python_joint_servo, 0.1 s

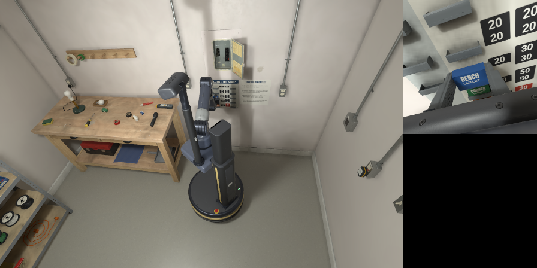R joints 54 66 94 -1 -56 1, 431 -498 934, 59 -77 -26, -80 -61 0, 49. Torso joints 588. Base. Camera -884 628 2306, 56 -37 -74, -66 -74 -13
arm.servo_j([0.937, 1.152, 1.648, -0.021, -0.972, 0.010])
arm.gripper.move(0.049)
torso.move(0.588)
base.move(0.000, 0.000, 0.000)

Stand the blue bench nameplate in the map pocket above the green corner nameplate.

arm.servo_j([0.935, 1.159, 1.614, -0.018, -0.946, 0.009])
arm.gripper.move(0.041)
